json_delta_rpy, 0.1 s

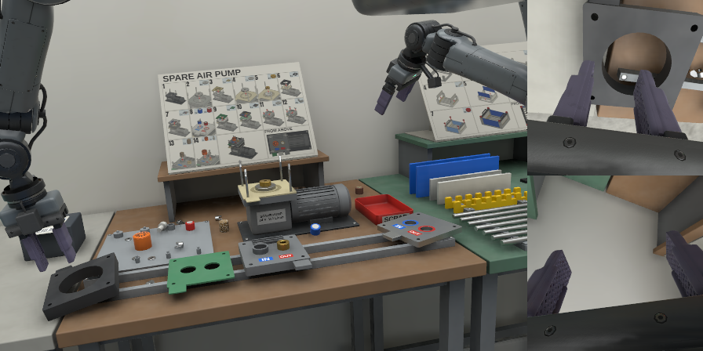R 416 -288 1135, 60 -8 -79, -17 96 -23, 94. L 375 612 950, 4 -18 -98, -29 -94 16, 41. Base. Camera -491 621 1268, 85 -46 -24, -49 -87 -9

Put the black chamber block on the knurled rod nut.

{"left": {"position": {"x": 0.1, "y": 4.8, "z": -5.6}, "rotation": {"roll": -0.4, "pitch": 0.4, "yaw": 1.0}}}
